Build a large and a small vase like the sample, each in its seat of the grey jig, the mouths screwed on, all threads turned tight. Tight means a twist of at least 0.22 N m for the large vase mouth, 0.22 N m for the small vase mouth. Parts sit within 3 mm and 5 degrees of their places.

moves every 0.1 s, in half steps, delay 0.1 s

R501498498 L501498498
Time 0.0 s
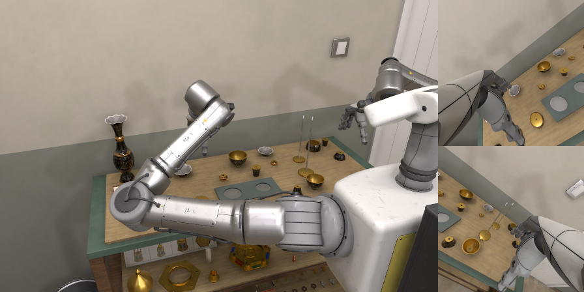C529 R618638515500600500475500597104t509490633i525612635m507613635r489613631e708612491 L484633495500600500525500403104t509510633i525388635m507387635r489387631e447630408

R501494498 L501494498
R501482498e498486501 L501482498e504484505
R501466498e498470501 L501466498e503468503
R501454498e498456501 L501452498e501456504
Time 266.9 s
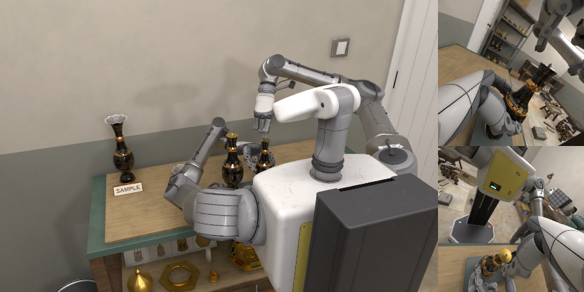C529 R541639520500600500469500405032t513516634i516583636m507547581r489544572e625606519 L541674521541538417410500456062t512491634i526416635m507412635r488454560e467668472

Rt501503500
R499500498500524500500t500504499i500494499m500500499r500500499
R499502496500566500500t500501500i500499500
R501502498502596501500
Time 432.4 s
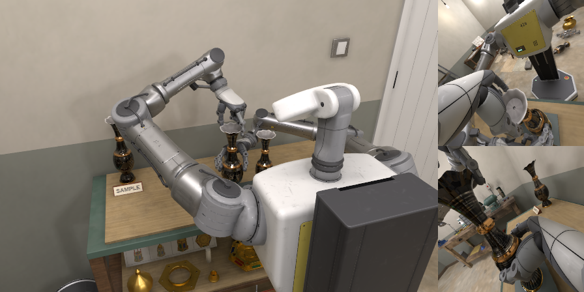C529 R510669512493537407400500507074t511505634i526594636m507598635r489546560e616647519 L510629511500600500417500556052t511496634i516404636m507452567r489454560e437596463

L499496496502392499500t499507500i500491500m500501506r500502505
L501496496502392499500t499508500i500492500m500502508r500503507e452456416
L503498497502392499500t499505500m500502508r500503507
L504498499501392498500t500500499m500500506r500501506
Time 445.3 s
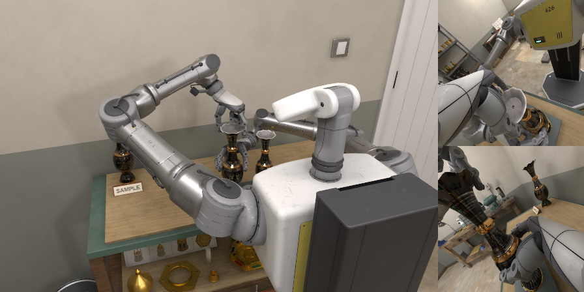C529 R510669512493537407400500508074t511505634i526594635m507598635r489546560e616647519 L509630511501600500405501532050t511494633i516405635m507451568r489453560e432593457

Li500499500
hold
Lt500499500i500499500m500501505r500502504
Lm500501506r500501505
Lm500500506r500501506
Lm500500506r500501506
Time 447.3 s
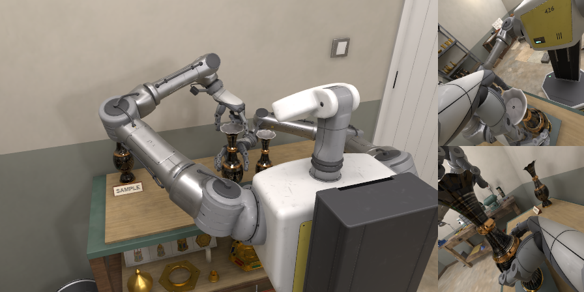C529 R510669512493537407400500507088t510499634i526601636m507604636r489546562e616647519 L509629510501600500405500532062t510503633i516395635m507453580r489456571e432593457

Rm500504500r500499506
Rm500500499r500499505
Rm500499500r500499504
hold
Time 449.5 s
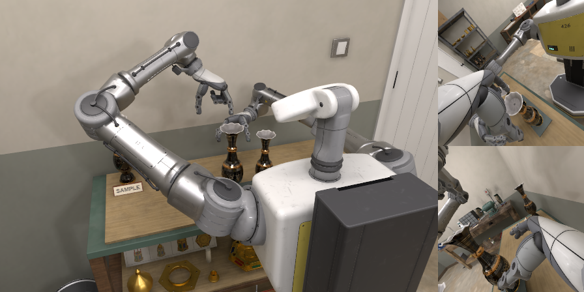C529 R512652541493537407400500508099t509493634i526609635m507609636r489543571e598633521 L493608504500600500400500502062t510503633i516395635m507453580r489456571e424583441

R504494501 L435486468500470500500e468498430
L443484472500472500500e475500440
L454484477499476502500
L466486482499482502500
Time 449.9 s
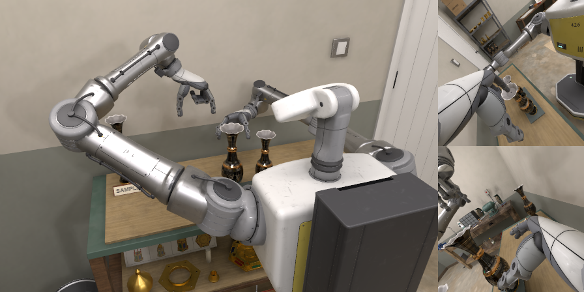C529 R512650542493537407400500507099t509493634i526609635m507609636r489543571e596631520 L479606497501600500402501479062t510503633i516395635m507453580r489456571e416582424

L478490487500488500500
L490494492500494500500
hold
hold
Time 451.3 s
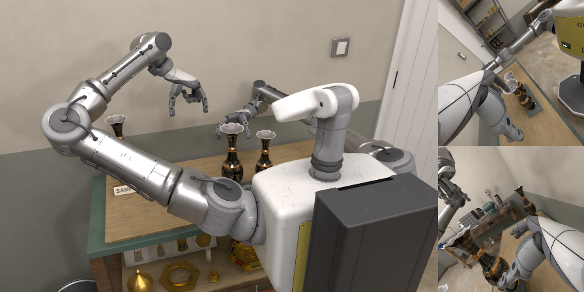C529 R512650542493537407400500507099t509493634i526609635m507609636r489543571e595631520 L475604496500600500404500472062t510503633i516395635m507453580r489456571e414582418

hold
hold
hold
hold
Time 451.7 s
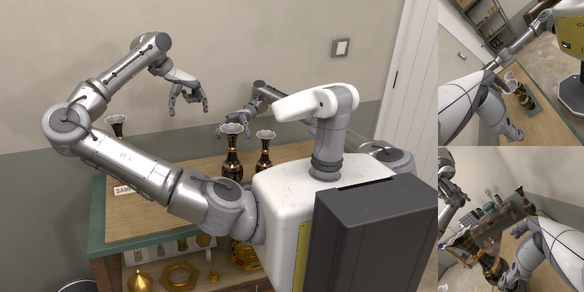C529 R512650542493537407400500507099t509493634i526609635m507609636r489543571e595631520 L475604496500600500404500472062t510503633i516395635m507453580r489456571e414582418

done
